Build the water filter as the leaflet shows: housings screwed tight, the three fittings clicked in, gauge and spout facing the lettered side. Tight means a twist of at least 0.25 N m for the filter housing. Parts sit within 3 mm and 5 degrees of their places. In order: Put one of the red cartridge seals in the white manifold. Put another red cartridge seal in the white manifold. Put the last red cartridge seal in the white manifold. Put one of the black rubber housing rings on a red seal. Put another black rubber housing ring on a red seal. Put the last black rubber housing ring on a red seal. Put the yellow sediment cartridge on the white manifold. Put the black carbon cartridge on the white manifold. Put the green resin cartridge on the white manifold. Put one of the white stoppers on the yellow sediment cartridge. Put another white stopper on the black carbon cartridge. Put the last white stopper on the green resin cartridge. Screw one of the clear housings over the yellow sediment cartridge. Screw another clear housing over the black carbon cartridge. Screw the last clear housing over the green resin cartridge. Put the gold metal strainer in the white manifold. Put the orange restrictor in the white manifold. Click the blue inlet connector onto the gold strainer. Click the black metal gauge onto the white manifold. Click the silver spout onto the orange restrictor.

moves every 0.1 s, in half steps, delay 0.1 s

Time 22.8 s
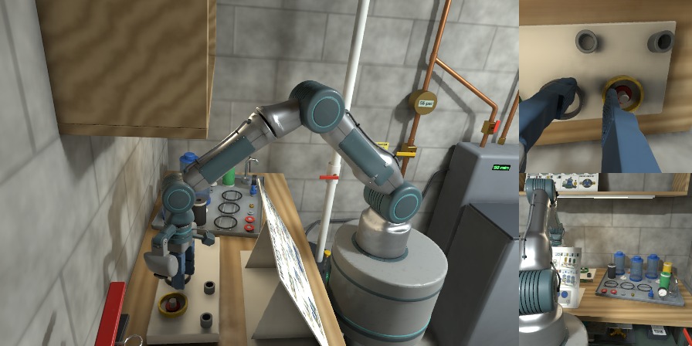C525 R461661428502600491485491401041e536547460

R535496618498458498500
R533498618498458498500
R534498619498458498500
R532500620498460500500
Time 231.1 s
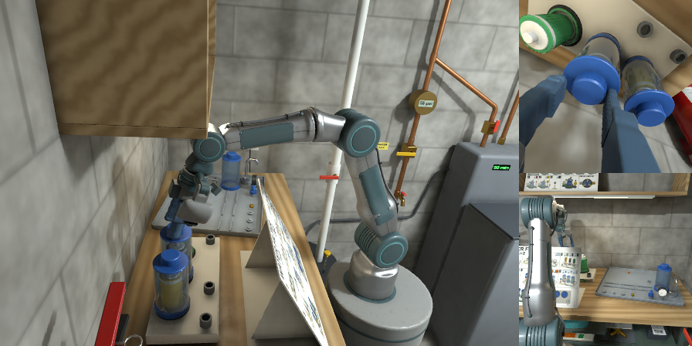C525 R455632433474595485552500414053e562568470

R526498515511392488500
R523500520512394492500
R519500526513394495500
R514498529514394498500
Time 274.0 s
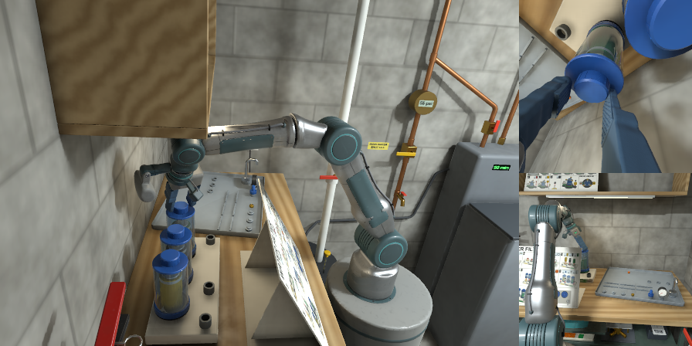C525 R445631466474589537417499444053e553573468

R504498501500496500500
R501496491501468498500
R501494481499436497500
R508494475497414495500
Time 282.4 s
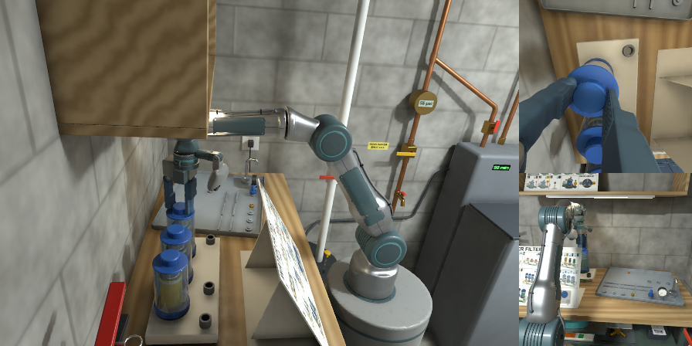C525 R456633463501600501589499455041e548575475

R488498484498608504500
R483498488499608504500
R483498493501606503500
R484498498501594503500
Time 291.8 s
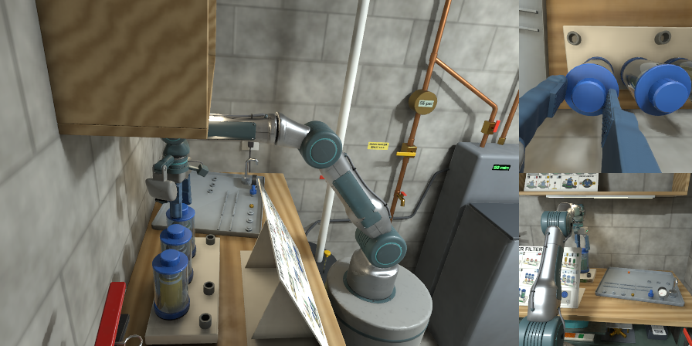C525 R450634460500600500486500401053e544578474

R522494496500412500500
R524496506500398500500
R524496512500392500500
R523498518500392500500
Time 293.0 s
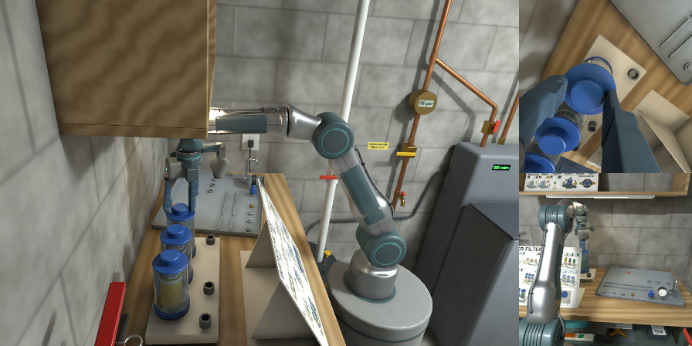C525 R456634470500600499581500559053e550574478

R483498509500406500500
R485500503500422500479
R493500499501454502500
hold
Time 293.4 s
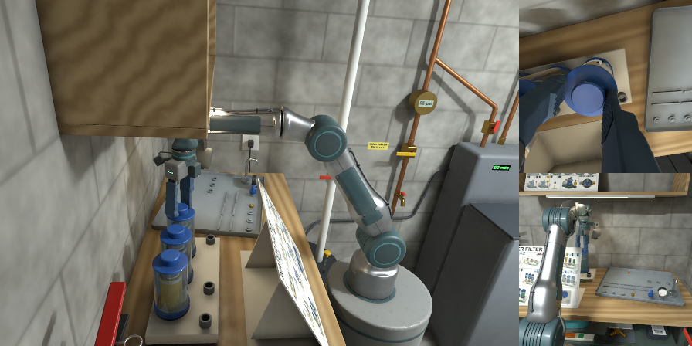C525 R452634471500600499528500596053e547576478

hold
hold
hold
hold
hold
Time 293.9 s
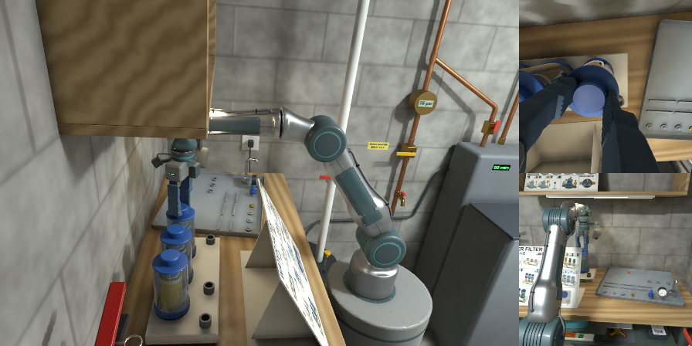C525 R452634471500600500526500597041e547576478

hold
hold
R504496501
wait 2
R510496497500532500500
R515496496500566500500
R518496491500588500500
R518496488498602501500
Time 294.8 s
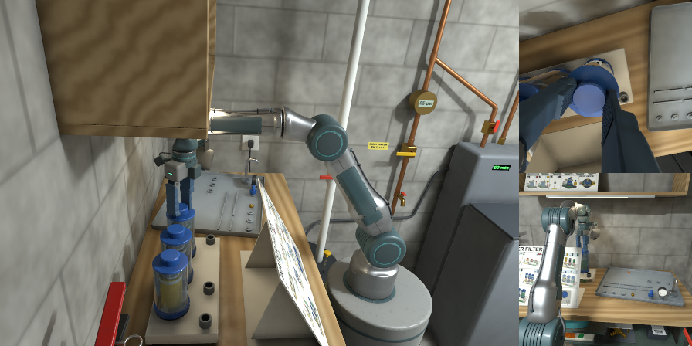C525 R454634470500600500556500583041e549574478

R517496483497608500500
R513496480497608500500
R508496479497608501500
R504496478498608501500
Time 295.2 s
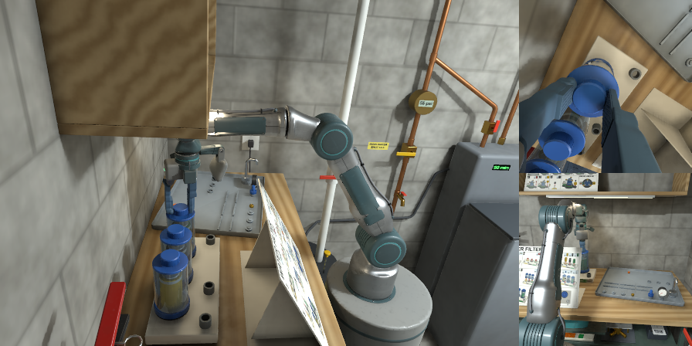C525 R456634467500600501599500516041e550574476

R499496478498608502500
R495496481498608502500
R491496482499608503500
R488496484499608503500
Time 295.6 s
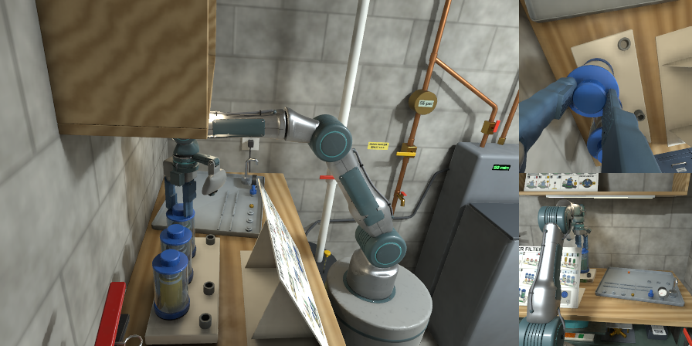C525 R455634463501600500579499438041e548575475

R485496487500608503500
R484496492501606503500
R484496496501594503500
R488496500500578502512
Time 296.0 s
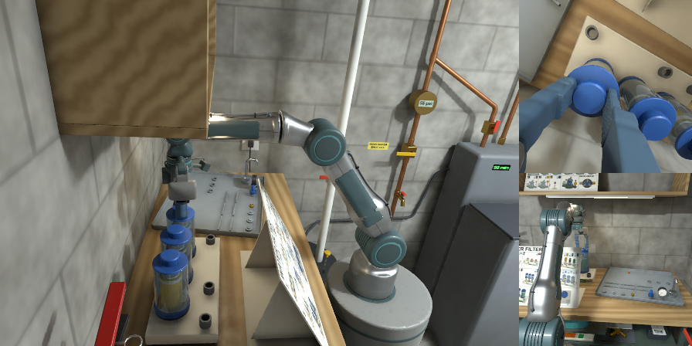C525 R452634460501600500510500400041e544578474

R494496502500546502500
hold
R502496502
R502496500500494502500
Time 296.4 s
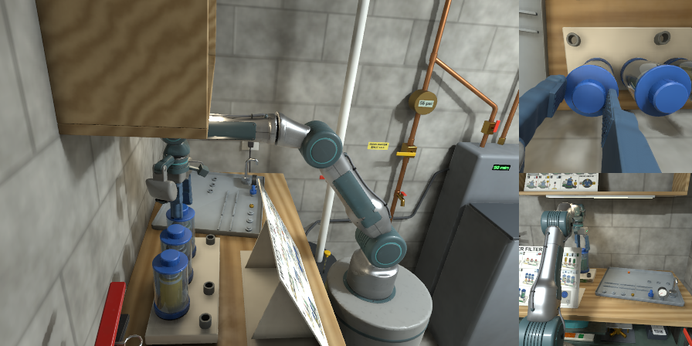C525 R450634460500600499482500402053e543579474

R507496497500468502500
R517494493500436500500
R522494498500412500500
R524496505500398500500
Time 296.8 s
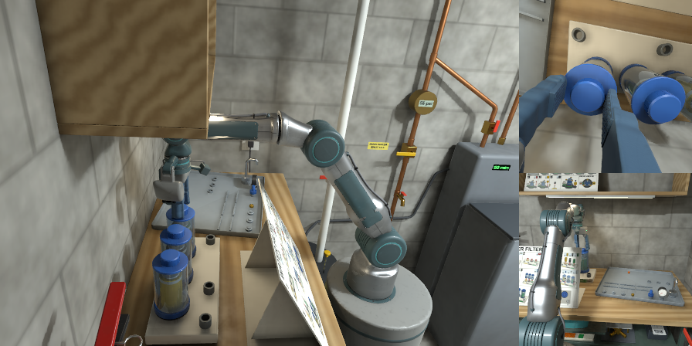C525 R452634459500600500515500401053e546577474

R524496512500392500500
R524496516502390501500
R520496520502392501500
R515498524502392499500
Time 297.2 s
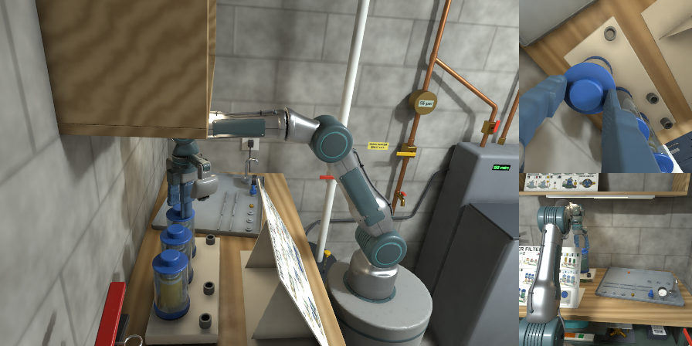C525 R457634462499600500582500443053e551573475

R507498526502392499500
R504498526502390499500
R500496526500390500500
R495496524500392500500
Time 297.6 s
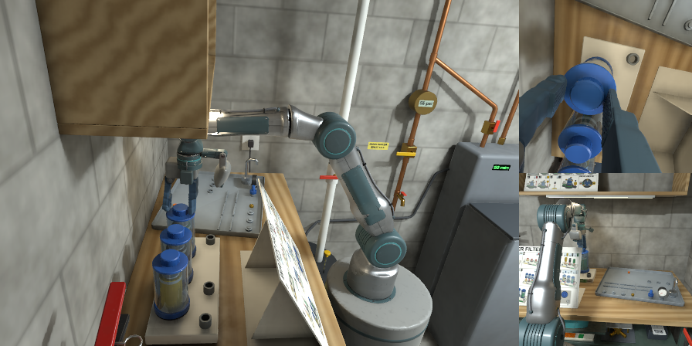C525 R458634467500600500597500522053e552573477

R488498521502392501500
R485500517503394499500
R483500509500406500500
R486500501500422500478
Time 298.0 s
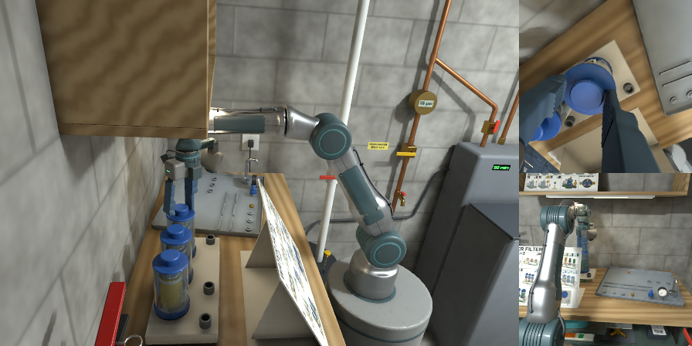C525 R454634471500600500552500586053e548575478

R493498499501456502500
R500498500501486502500
hold
R504498501500506500500
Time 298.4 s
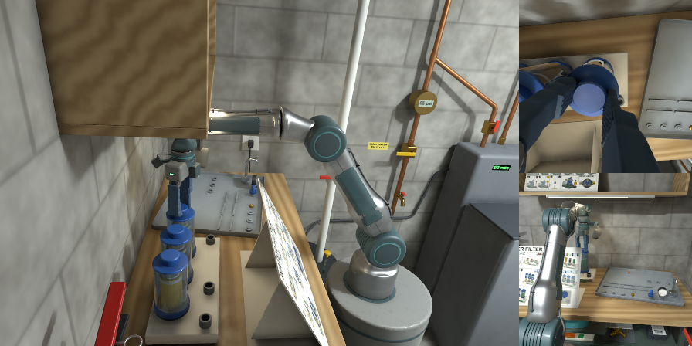C525 R453634471500600500526500597041e547576478

R508498498500532500500
R513498496498564501500
R516498492498588501500
R516498489498602501500
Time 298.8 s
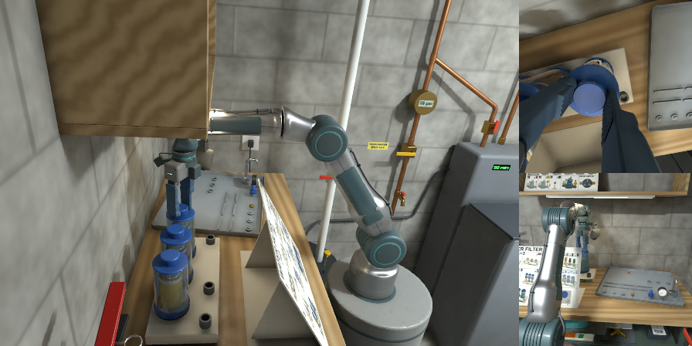C525 R454634470500600500556500583041e549575478

R516498484498608501500
R512498482499608502500
R507496481497608501500
R503496480498608501500
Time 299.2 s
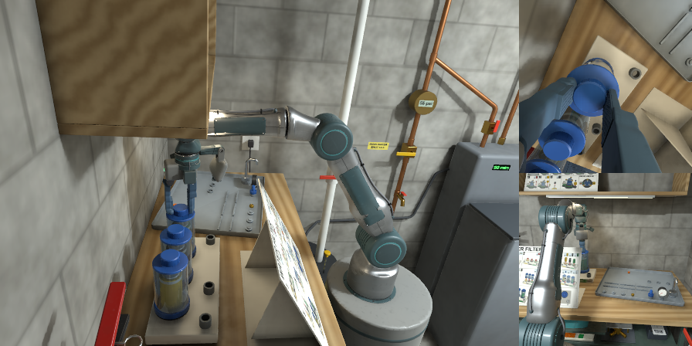C525 R456634467501600501599499516041e550574476

R499496480498608502500
R495496481498608502500
R492496484499608503500
R489496486499608503500
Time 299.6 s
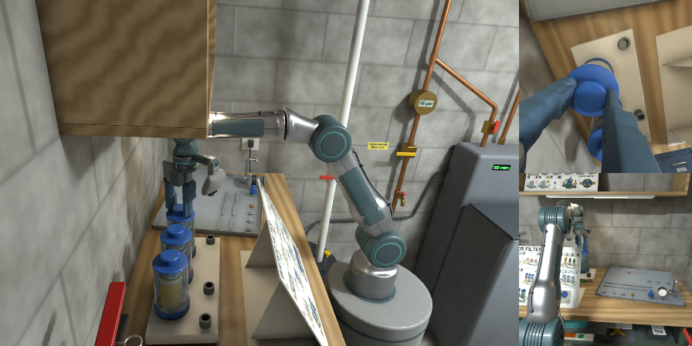C525 R455634462501600500579499439042e548575475

R485498490498612504500
R483500493501612506500
R484500497502600505500
R486500499499582504500
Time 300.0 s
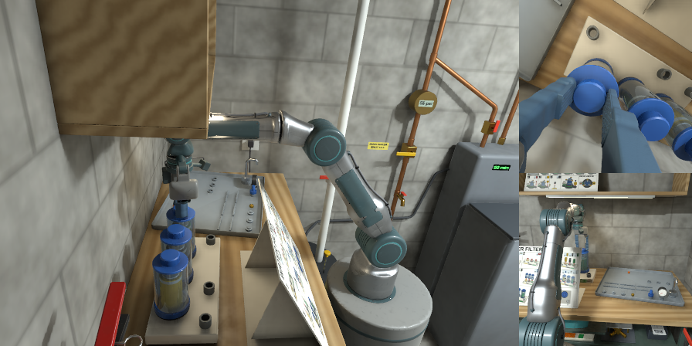C525 R452634460501600501512500401041e544578474

R492500502498550504500
hold
hold
hold
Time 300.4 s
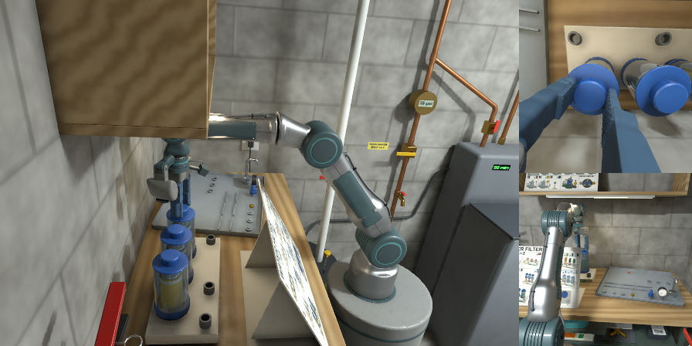C525 R450634461500600499483499401041e543579474

R502500500500502500512
hold
hold
hold
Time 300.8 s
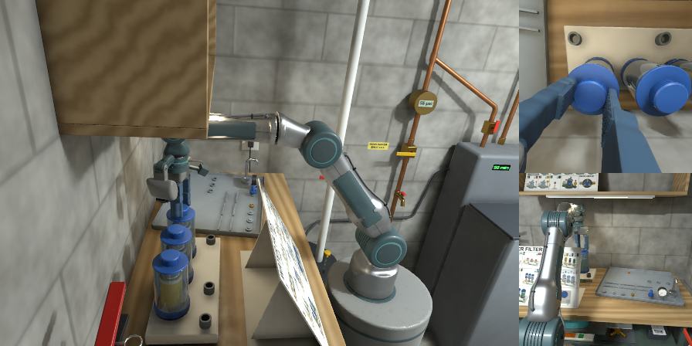C525 R450634461500600499483499401041e543579474

hold
hold
hold
hold
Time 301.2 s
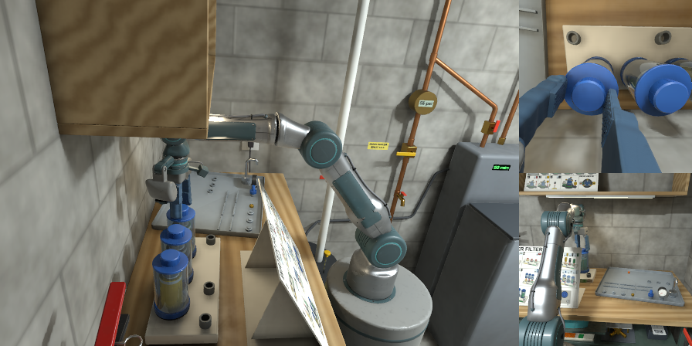C525 R450634460500600499482500402053e543579474

R504496499
R504494497
R513490496501500504500
R531490494502500512500
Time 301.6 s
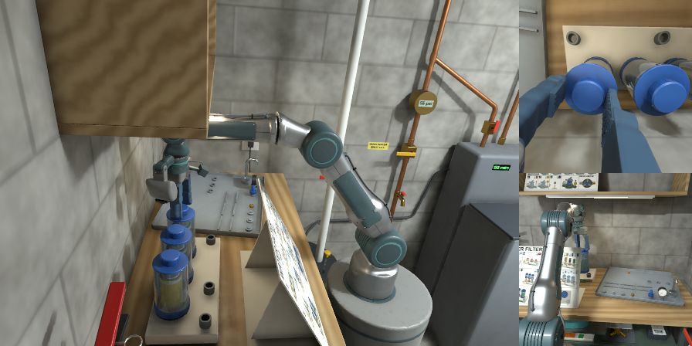C525 R451634460499600500482500402053e545578474

R557486492504500522500
R581482489506500531500
R584492513496500523494
R565514557482502503500
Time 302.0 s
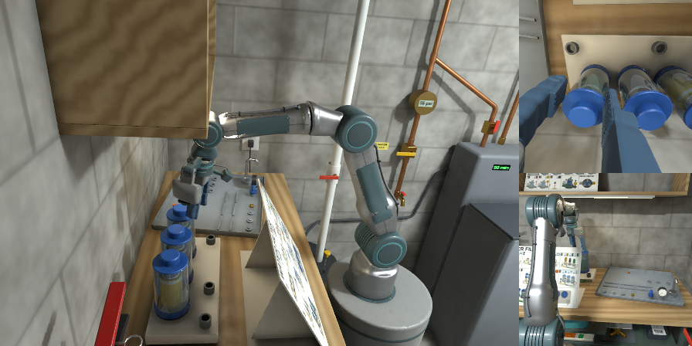C525 R466632459482598501482498402053e570564476

R541536592475502488490
R534542601477500484500
R537538601483500489496
R540536602491502494500
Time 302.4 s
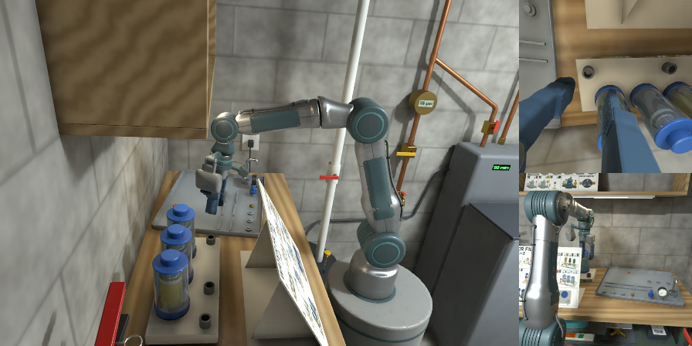C525 R474641480489598485481483403039e574562484

R540538604493502495500
R541540604495500495500
R541540604497500497495
R541540602
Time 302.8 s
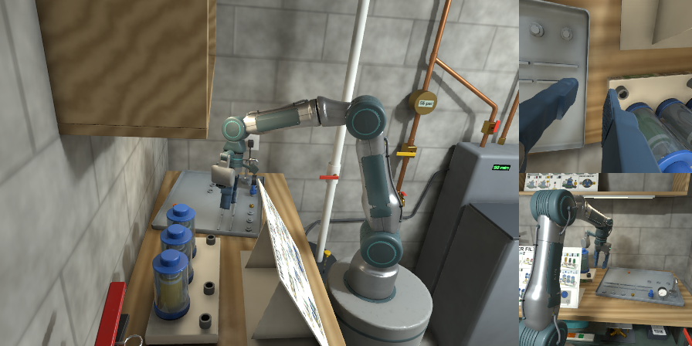C525 R482649502492597479480478405034e576562491

R543540601500502498497
R542540599497502497500
R545540599
R545540598500500498500
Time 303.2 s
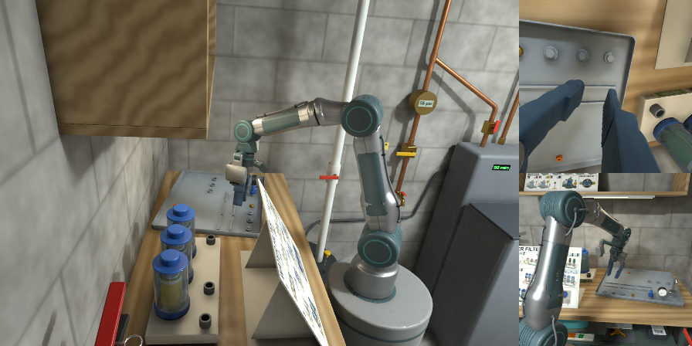C525 R491659524492597477479476405031e575563498

R547540596500500498495
R546540594499500496500
R539534579499500496500
R528524557500500498500
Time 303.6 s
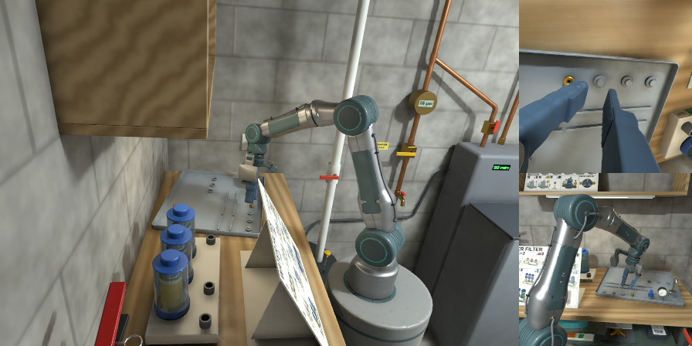C525 R500667544494596474478473406026e573566507

R518514533
R507504513
hold
R500498498
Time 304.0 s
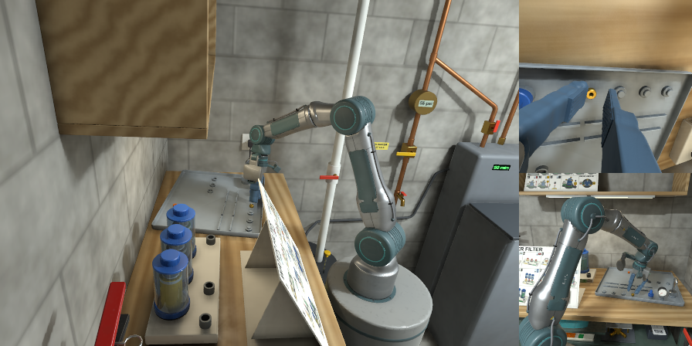C525 R502669548494596474478474406026e572567510

hold
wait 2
R499498496
hold
R499498496
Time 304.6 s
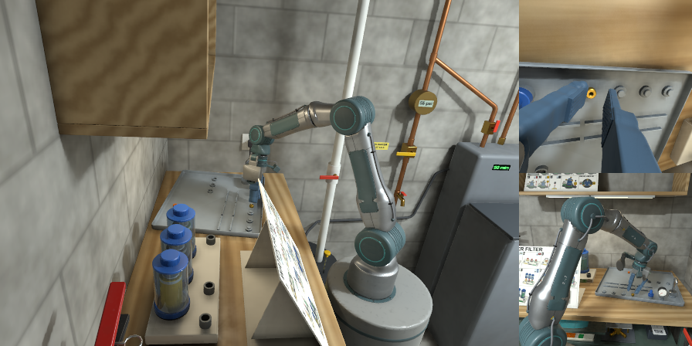C525 R502670548494597475478474406026e572567510

hold
hold
R496510501
R489524505
R491534504
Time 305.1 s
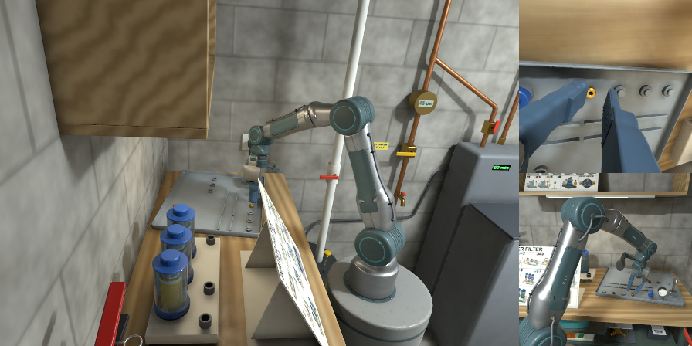C525 R501671548494597475478474406026e570568511

R496536501
R500528500
R500518502
R501516498500500500491
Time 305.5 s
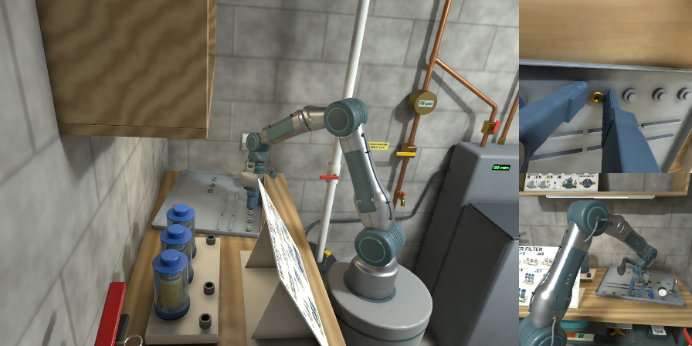C525 R500677549494597475478475406024e568569513

hold
hold
hold
R499506496
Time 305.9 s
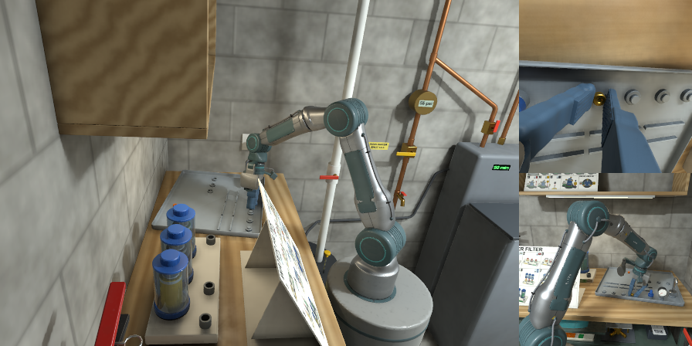C525 R500678550494597475478475406016e568570513

R499498496
R499488496
R501476496
R503476497
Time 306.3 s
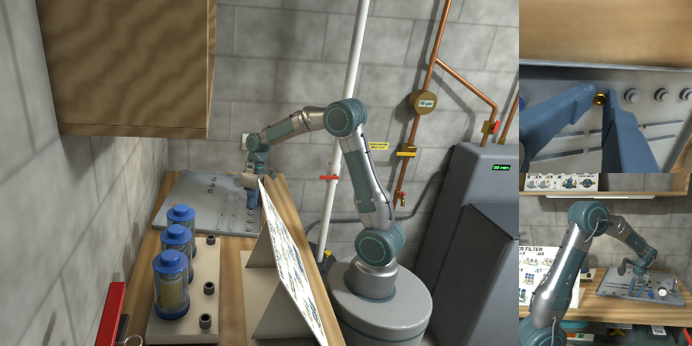C525 R500677549494597475478474406016e568569512

R501486498
hold
hold
hold
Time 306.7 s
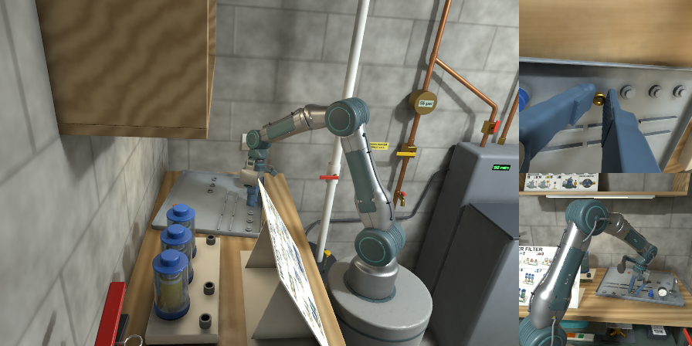C525 R500674549494597475478474406016e569569512

R501494498
R501486498e497492503
R502472500e497478503
R502460500e497466503
R501452498e499460502
